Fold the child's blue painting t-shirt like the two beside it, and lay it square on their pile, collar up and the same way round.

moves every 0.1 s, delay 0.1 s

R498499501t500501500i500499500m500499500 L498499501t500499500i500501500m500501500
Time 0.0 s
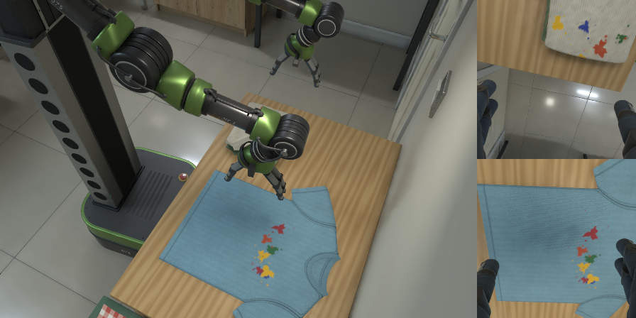C554 R512714386500600500595500468126t500425646i512574647m488574647e451628407 L547714491500600500405500532126t500575645i512426647m488426647e487628512

R498499501500502499500t500509500i500491500m500491500 L498499501500498499500t500491500i500509500m500509500
R498500501500506498500t500512500i500488500m500488500 L498500501499494498500t500488500i500512500m500512500
R497500501499507498500t500511500i500489500m500489500 L498500501499493497500t500489500i500511500m500511500
Rt500510499i500490499m500490499 Lt500489500i500511500m500511500
R497500501500503499500t500511500i500489500m500489500 Lt500489500i500511500m500511500
Rt500511500i500489500m500489500 Lt500489500i500511500m500511500
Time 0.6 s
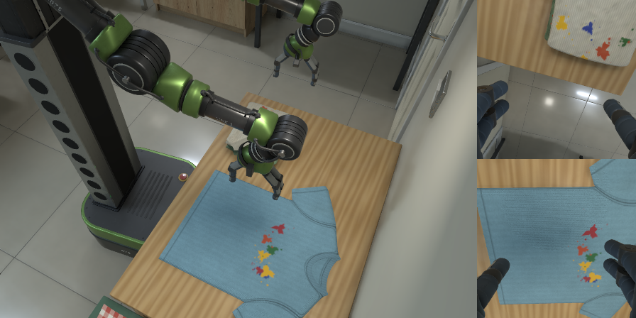C554 R512714387502600499593498463103t500439646i512559647m488559647e449630407 L547715491502600499404502527104t500561646i512440647m488440647e485630513

R499499500t500512500i500488500m500488500 Lt500489500i500511500m500511500
Rt500511500i500489500m500489500 Lt500489500i500511500m500511500
Rt500511500i500489500m500489500 Lt500489500i500511500m500511500
Rt500505500i500497500m500497500 Lt500497500i500503500m500503500
Rt500516498i500488499m500488499 Lt500485498i500512499m500512499
